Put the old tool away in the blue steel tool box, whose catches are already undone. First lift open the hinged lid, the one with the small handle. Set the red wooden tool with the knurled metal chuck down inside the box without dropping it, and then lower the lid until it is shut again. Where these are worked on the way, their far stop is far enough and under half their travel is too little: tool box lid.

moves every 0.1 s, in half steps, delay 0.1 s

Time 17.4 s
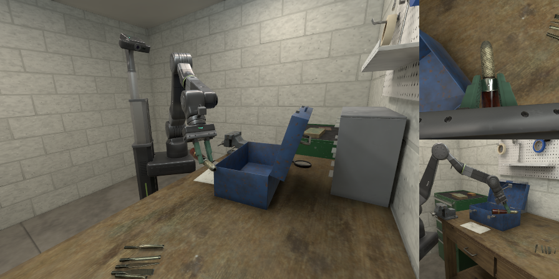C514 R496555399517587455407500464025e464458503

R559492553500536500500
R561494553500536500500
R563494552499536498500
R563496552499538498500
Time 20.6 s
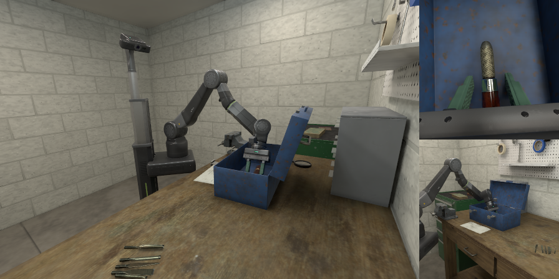C514 R543591433476588458413500549049e506480506

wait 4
R494498502
hold
hold
hold
R498474501
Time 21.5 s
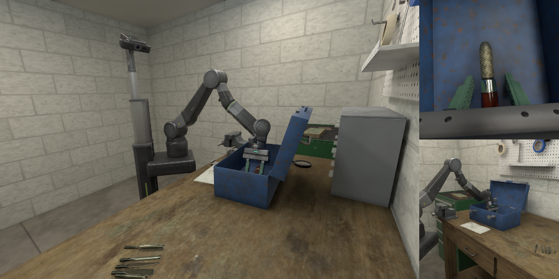C514 R542591433476588458413500549049e506480506

R496446501
R497418503
R499402502498498501500
R501396502498488501500
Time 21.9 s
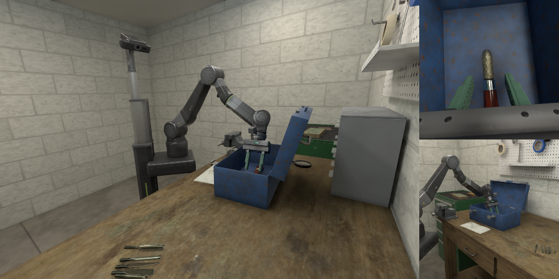C514 R542578433476587458413500549049e502475509

R502400499498480501500
R504414499496472501500
R506432500497466503500
R504444501497464503500
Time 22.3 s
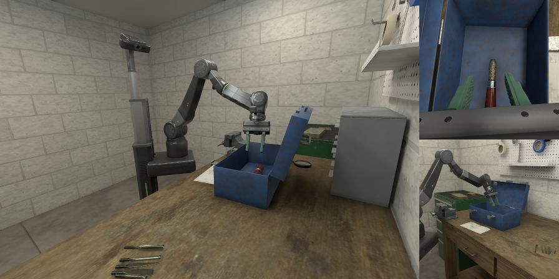C514 R543558433484586452406500533049e493466515

R506448498496464501510
R508450498496464499500
R510450499496464499521
R516450497496464499500
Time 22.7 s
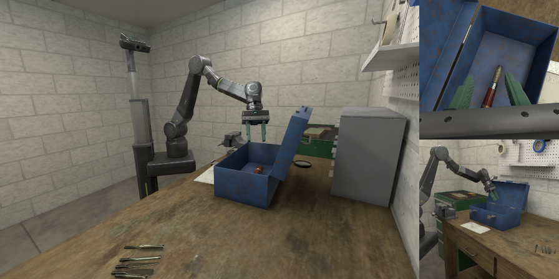C514 R545547433497585447400500505049e486460520

R519448494498466501525
R524448491498466501500
R528450490496464499511
R531450491495464497500
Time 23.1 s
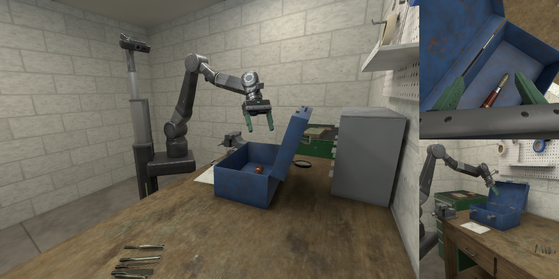C514 R551534430513583447403500475091e480457522

R533448490498464499500
R536450487498464499500
R537450485497464497500
R538450487495464497500
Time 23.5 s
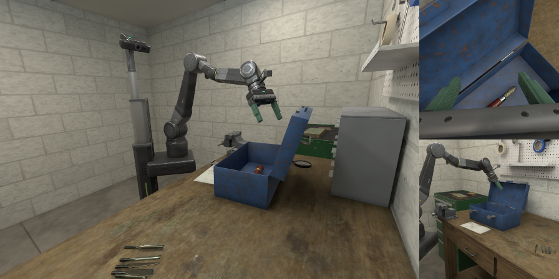C514 R558525428527582450412500453091e479456522

R540448486496464499500
R542448486498464499500
R544450485497464497500
R544450485497464497500
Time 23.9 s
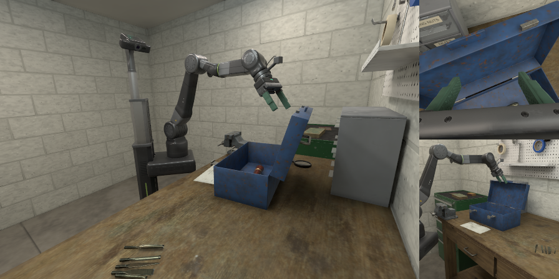C514 R569512424543580459431500428091e482459517

R542450486497464497500
R536458487499470496500
R529466492499476498500
R515480495499486498500
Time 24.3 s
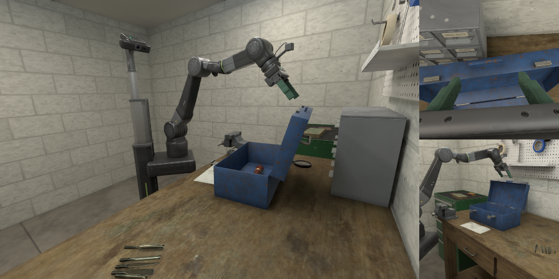C514 R577504421552579468447500415091e486463512

R502492499
hold
hold
R511518495
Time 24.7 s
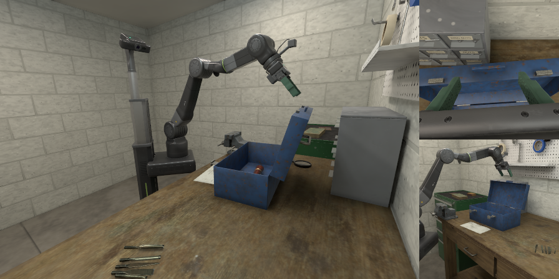C514 R578503420554579470451500413091e487465509

R524536489500500500496
R531546487
R528540488
R520530490
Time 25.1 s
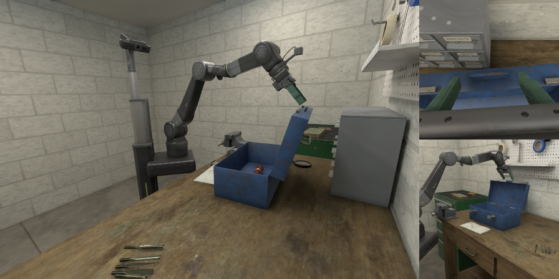C514 R584512417553579470451500413087e493470506

R511518495
R504506499
hold
hold
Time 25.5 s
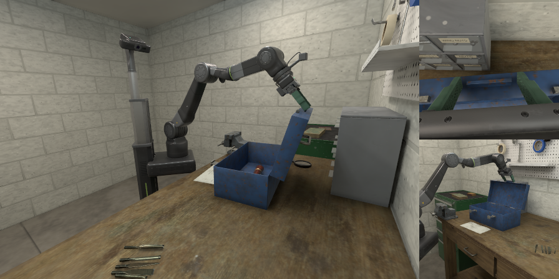C514 R586514416553579470451500413087e495471505

R497498503500500500473
hold
R496498501
hold
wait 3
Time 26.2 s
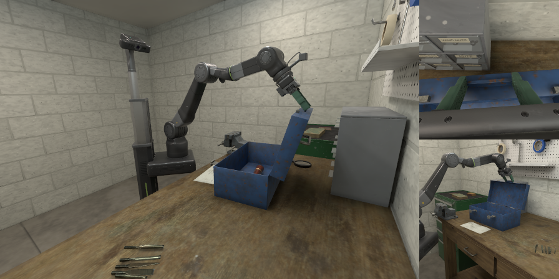C514 R586514416553579470451500413070e495472505

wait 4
R496498501
hold
hold
R478492511
R457486523
R430480539501500504500
R415484550
